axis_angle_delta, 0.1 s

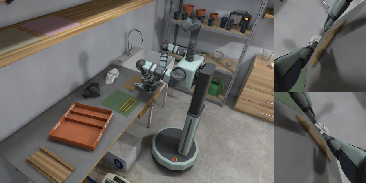R 445 -63 858, 38 7 -92, 90 18 39, 25, tips 47 87 63, 22 120 81, 4 129 86, -15 122 82. L 444 74 857, 36 -8 -93, -91 19 -37, 24, tips 47 -87 62, 22 -120 82, 3 -128 86, -15 -122 82. Base. Camera -305 1377 2039, 41 -67 -62, -84 -54 3

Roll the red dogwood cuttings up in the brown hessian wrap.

right position: 2.2 0.0 -0.3; rotation: 0.15 -0.99 0.04 1.4; gripper: 2.5; thumb: -0.1 0.0 0.1; index: 0.0 0.0 0.0; middle: 0.0 -0.1 0.1; ring: 0.0 -0.1 0.1
left position: 2.2 0.0 -0.4; rotation: -0.23 -0.97 0.00 1.6; gripper: 2.5; thumb: 0.0 0.0 0.0; ring: 0.0 0.0 0.0
base: 0.0 0.0 0.0
